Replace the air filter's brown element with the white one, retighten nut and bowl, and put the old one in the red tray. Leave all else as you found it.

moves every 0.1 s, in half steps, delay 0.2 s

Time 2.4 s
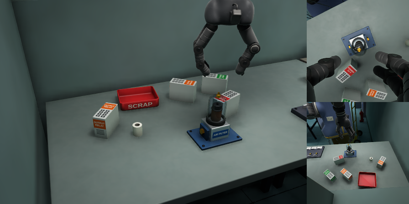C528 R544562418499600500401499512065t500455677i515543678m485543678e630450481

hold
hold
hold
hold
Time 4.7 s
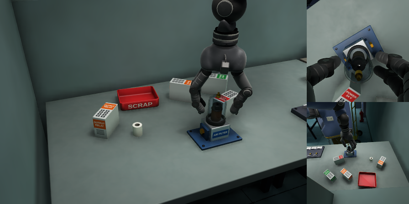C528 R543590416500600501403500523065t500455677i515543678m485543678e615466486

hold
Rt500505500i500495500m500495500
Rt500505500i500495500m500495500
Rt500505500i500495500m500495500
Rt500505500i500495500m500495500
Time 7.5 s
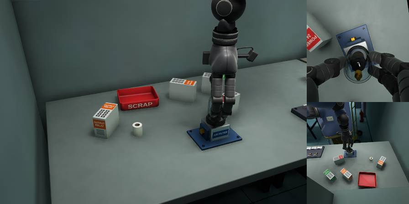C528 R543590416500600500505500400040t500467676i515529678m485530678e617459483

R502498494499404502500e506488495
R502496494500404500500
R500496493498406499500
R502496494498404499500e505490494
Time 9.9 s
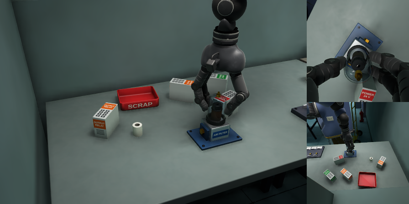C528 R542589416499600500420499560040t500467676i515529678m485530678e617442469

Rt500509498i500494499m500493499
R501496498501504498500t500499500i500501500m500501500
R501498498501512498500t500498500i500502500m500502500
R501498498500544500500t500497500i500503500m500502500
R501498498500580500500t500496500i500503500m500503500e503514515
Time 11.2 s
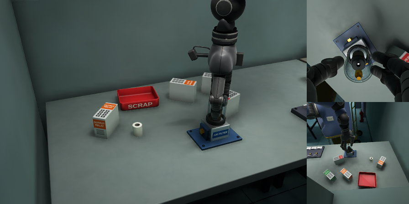C528 R542589416500600500538500592052t500462677i515537678m485537678e617447473

R500498497500596500500
R500496497501596498500
R500498497501596498500e500516513
R500500497500596500500
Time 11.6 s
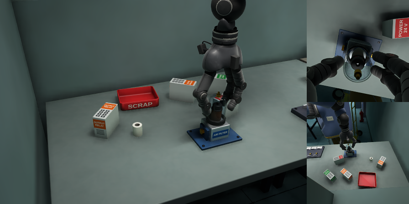C528 R543589416500600500590500544053t500462677i515537678m485537678e617450476

R501498496502596501500e502516511
R500498497503594500500
R498498496501594498500e499516512
R500500497500596500500
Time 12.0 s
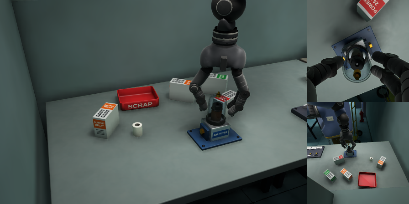C528 R543589416500600500597500474053t500462677i515537678m485537678e617453479

R501498498500596500500e503516512
R500498497500596500500
R498498496503596500500
R500498497503596500500e500516510
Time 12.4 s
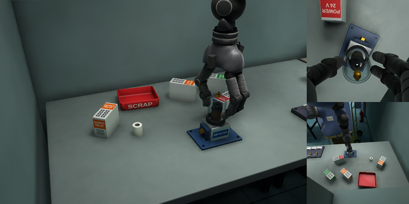C528 R543589416500600499556499417053t500462677i515537678m485537678e617457481

R500498497500596500500
R500498497500596500500e504514511
R500498497500596500500
R500498497501596498500e498512509
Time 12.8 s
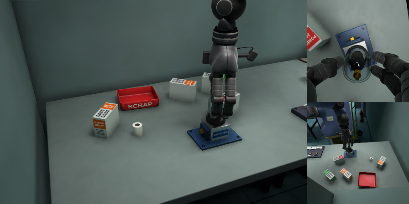C528 R543589416500600499488499401053t500462677i515537678m485537678e617460483

R500498497501596498500
R500498497502596501500e503514510
R501500496502596501500
R501498496500596500500e501514508
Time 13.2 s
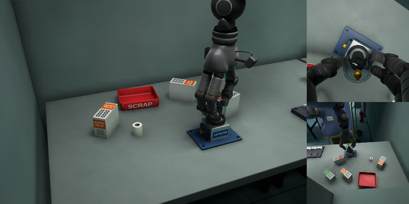C528 R542589416500600500425500433053t500462677i515537678m485537678e617462485

R500498497500596500500
R500498497501596498500
R500498497501584498500e500514507
R500498497500548500500
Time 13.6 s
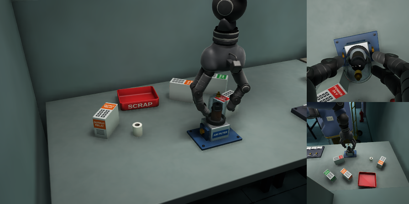C528 R543589416499600500400499499053t500461677i515537678m485537678e617465486

hold
hold
hold
Rt500505500i500495500m500494500
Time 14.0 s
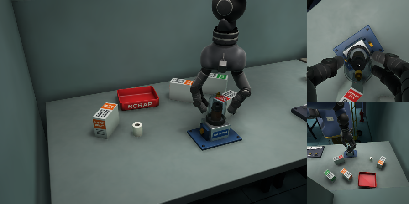C528 R543589416500600500404500529053t500461677i515537678m485537678e616466487

hold
Rt500505500i500495500m500494500
Rt500505500i500495500m500494500
Rt500499500i500495500m500499500
Rt500501500i500499500m500498499
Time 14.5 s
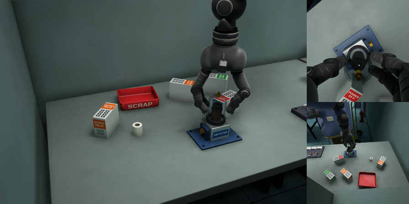C528 R543589416500600500404500529043t500466677i515532678m485532679e616466487

Rt500508498i500495498m500493498
Rt500515496i500491497m500488497
R500498497500492500500t500518494i500487496m500485496
R500498497500468500500t500517495
R500498497500442500500e502492497
R500496497500420500500
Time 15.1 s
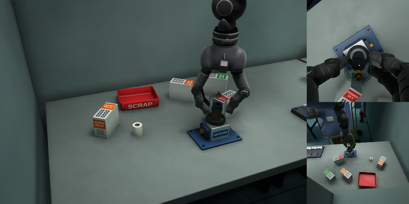C528 R543589416500600500403500524040t500468676i515530678m485530678e616466487

R498496496500410500500
R498496496500406500500e504490495
R498496496500404500500
R498496496500406500500e503486492
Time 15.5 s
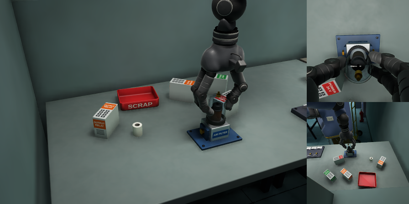C528 R543589416500600500406500465039t500468676i515529678m485530678e617465486

R498496496500406500500
R499496494500406500500e505490496
R499496494498406499500
R499496494498404499500e504490495
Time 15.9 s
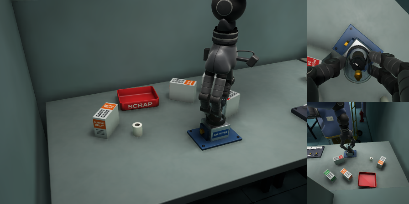C528 R543589416500600500451500413039t500467676i515529678m485530678e617461484

R499496494499404502500
R499496494499406502500e506488495
R499496494498404499500
R499496494498402499500e503488492
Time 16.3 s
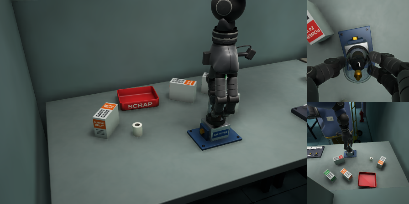C528 R543589416500600500520500402039t500467676i515529678m485529678e617459482

R501496496500402500500
R501496496499402502500e505488494
R501496496498400499500
R501498496498400499500e502488494
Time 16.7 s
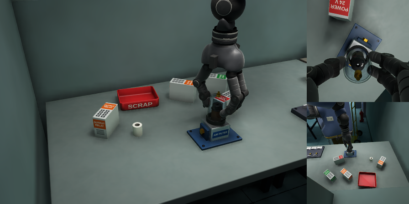C528 R542589416500600500580500440039t500467676i515529678m485529678e617456480

R502496494498402499500
R502496494498402499500e503488490
R501496496498400499500
R502496494500400500500e500488490
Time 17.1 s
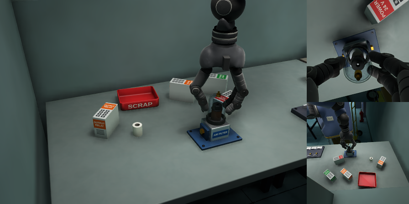C528 R542589416500600500600500509039t500467676i515529678m485529678e617452478

R502496494500402500500
R501496496501402498500e500486490
R502496497500400497500e502484487
R502496497498402499500
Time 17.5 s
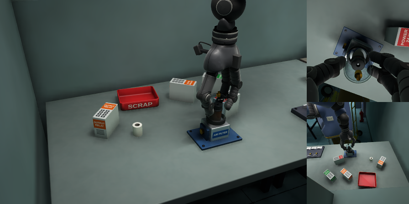C528 R542589416500600500568500573039t500467676i515529678m485529678e617450476

R502496497500402500500e504486491
R502494497500402500500
R502494497500402500500e502484487
R502494497500402500500
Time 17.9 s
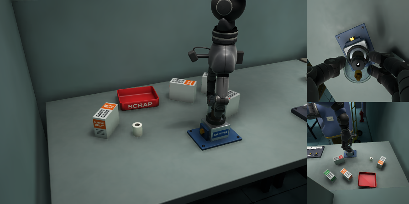C528 R542589416500600500500500600039t500467676i515529678m485530678e618446473

R501492498500400500500
R500494497500404500500e501488488
R498496499500438500500
hold
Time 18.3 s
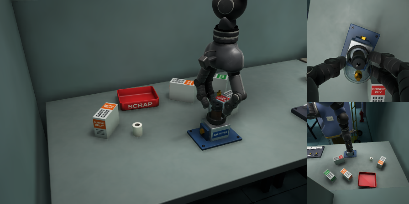C528 R543588416500600500433500574039t500468676i515529678m485530678e618443470

R500498497
Rt500513496i500492498m500490497
hold
R500486497500510500500
R500472497501522498500t500514496i500491498m500488497
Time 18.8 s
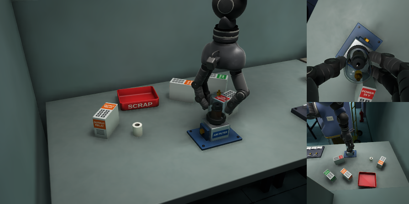C528 R543588416499600500421500561040t500467676i515529678m485530678e618441469

R500458497501530498500t500516495i500489497m500487496
R498448496500534500500t500517495i500488497m500486496
R496438495500538500500e533476490
R492434491500538500500e529472482
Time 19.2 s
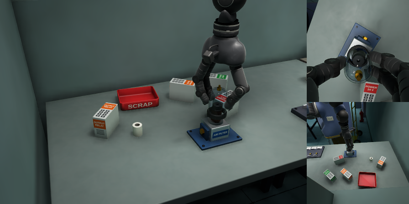C528 R543583416500600500430500571040t500468676i515530678m485530678e621440468

R471446475500538500500
R451464462501538498500
R437480454501538498500
R434490452500538500500
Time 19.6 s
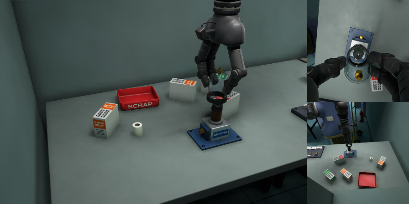C528 R540571414499600500453500588039t500468676i515530678m485530678e625434465

R438496453500538500500e437510474
R439498454502538501500e436510472
R438498450502538501500e435514473
R436504452502538501500e435520476
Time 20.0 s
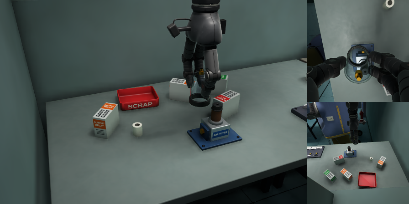C528 R526568404501600500480500598039t500468676i515530678m485530678e611435458

R439518454500536503500e433528479
R446534459500536503500e434536485
R458550466500538500500e435544493
R469562474500538500500
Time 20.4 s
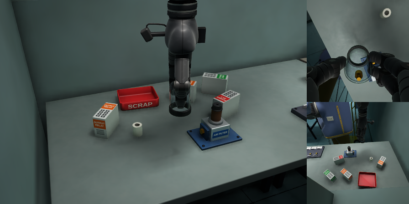C528 R513570394500600501508499600039t500468676i515530678m485530678e597439452

R478566483500538503500
R488568489500538503500
R496564492502536501500
R499558494500536500500
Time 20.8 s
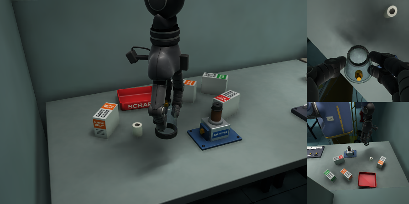C528 R505583389501600500536500593039t500468676i515530678m485530678e583449451

R501550496500534500500
R501542498502528501500
R501534498502516501500e485524506
R501526498e489516504
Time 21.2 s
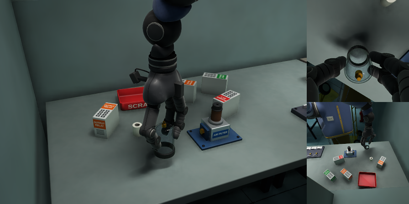C528 R505596388501600500560500580039t500468676i515530678m485530678e576460454

R500516497e493512502
R500510497
R500504497
hold
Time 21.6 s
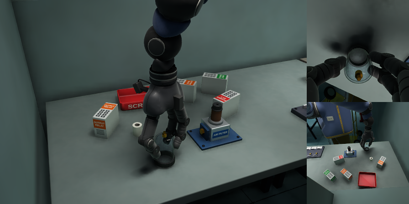C528 R505603388501600500566499575039t500468676i515530678m485530678e574464455

hold
Rt500509497i500493498m500492498
Rt500501500i500499500m500499500
Rt500499500i500501500m500501500
R500498497t500498500i500503500m500503500
R500486497t500497500i500504500m500504500
R500470497500502500500t500495500i500506500m500505500
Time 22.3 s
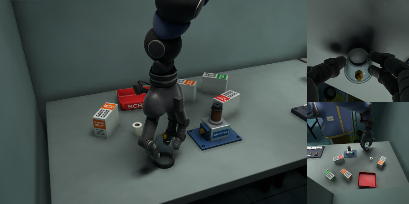C528 R505603388500600500565500576042t500467676i515531678m485532679e574464455

R501450498500512500500
R501436498500522500500t500498500
R503422500500530500500i500501500
R508416503500536500500e538460503
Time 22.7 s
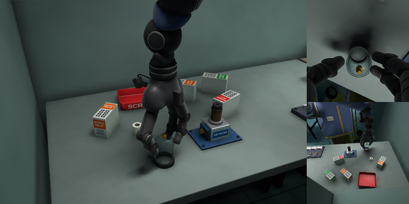C528 R505597388500600500568500573052t500462676i515536678m485536679e576461455

R528428519500538500500
R553448536501538498500
R569472548501538498500
R573488553500538500500
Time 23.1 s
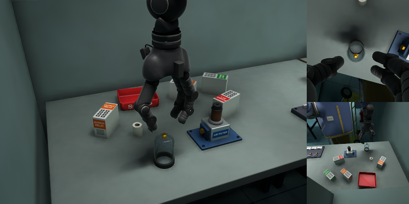C528 R507581390500600500584500554053t500462676i515537678m485537679e585453457

R576496552498538499500
R576498552500538497500e574506551
R572500547501536498500
R567504544501536498500
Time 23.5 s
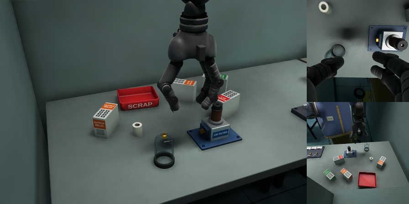C528 R523577402499600499596501528053t500462676i515537678m485537679e601453470

R561512542501538498500
R551518536501538498500
R531526521501538498500e522520524
R516532509501536498500e501522516
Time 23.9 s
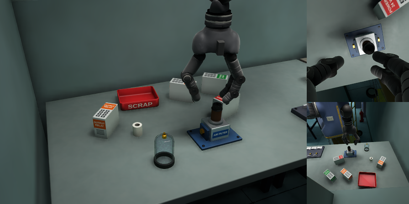C528 R538579412499600500600501500053t500462676i515537678m485537679e616456480

R506530499501532498500e492524511
R502522497501528498500e493520510
R500510497
R500500497500504500500
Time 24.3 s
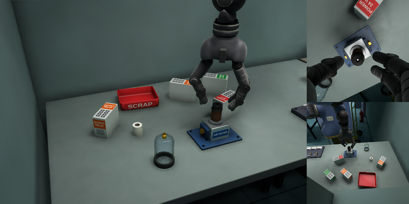C528 R542585416500600500596500473053t500462676i515537678m485537679e618460484

hold
hold
R500498497500522500500t500504500i500496500m500495499
R500498497500548500500t500512500i500488500m500488499
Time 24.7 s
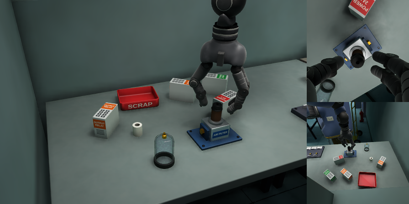C528 R543587416500600500594500466053t500462676i515537678m485537679e618461484

R500500497501572498500t500501500i500499500m500499500e500512510
R500500497501586498500t500505499i500496499m500496499
R498498496502594501500t500503500i500496500m500497500e501514508
R498498496502596501500i500495500
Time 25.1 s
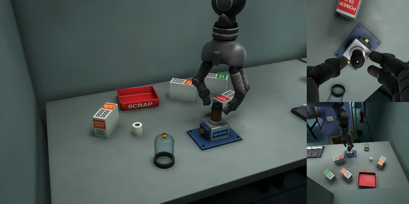C528 R543587416500600499579499438039t500469676i515530678m485530678e617463485

R500496497500596500500t500504500i500496500m500496500
R500498497500596500500m500498500e501514508
R500498497501596498500t500509497i500493498m500494498
R500498497501598498500t500501500i500498500m500499500
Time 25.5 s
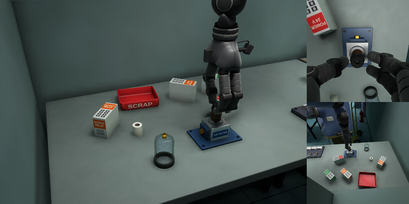C528 R542587416500600499520500402033t500472676i515527678m485527678e617466487

R500498497500598500500t500506499i500495499m500495499e503514510
R500498497502596501500t500510497i500493498m500493498
R501498496503596500500t500497501i500502501m500501501
R501500496500596500500t500495502e501518508
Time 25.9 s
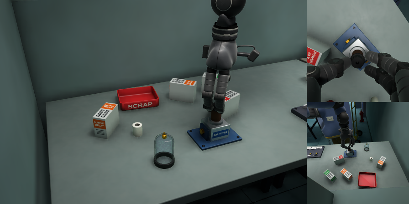C528 R542587416500600499450499414025t500476675i515523677m485524677e617468488

R499498494500596500500t500494502
R500498497500596500500t500497501e502514507
R500498497500596500500t500499500
R500498497500590500500t500501500
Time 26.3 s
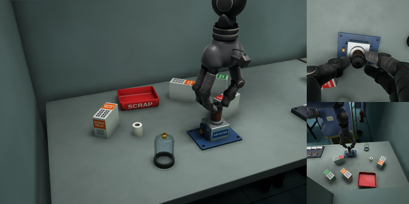C528 R542587416500600500405500468028t500474677i515524678m485524678e616470489

R500498497501556498500
R500498497501520498500
hold
hold
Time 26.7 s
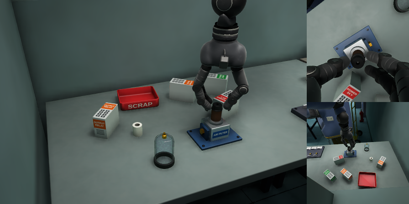C528 R542587416500600500404500527029t500473677i515525678m485525678e616473490

Rt500505500i500496500m500496500
Rt500506500i500495500m500495500
Rt500506500i500495500m500495500
Rt500501500i500495500m500495500
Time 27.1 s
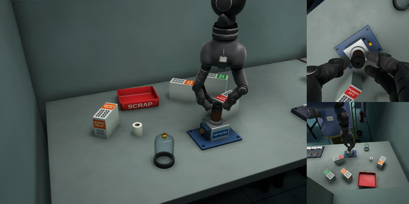C528 R542587416500600500404500528024t500476677i515523678m485523678e616473490

Ri500495500m500495500
Ri500495500m500495500
Ri500495500m500495500
Ri500495500m500498500
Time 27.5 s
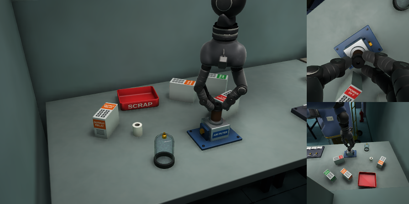C528 R542587416500600500404500528017t500477677i515517678m485517678e616473490

Ri500494500m500500499
Rt500505498i500498499m500497499
Rt500511496i500494497m500492497
Rt500513495i500492496m500490497
R500498497502498501500e506492499
R500498497500484500500e509464484
R500498497500464500500e512456481
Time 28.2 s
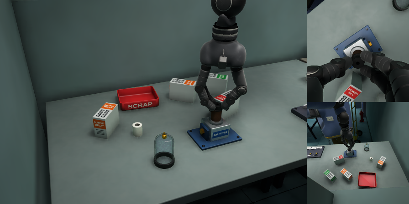C528 R542587416500600500404500528013t500478677i515514678m485515678e616473490

R500498497500438500500t500513495i500491496m500490496
R500498497500416500500t500515495i500490496m500488496e506488495
R500498497498404499500t500516494i500488495m500487495
R500498497498402499500e505490496
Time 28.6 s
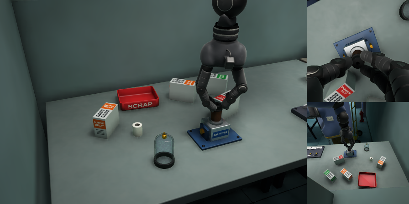C528 R542587416499600500400499502013t500479677i515514678m485515678e617466487

R500498497500402500500
R500498497500402500500e503488492
R500498497501402498500
R500498497501402498500
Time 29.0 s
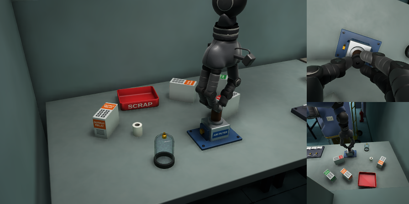C528 R543587416499600500424499436013t500479677i515513678m485515678e618463486

R498498496500402500500e502490494
R498498496500402500500
R498498496500402500500e500488493
R498498496500402500500
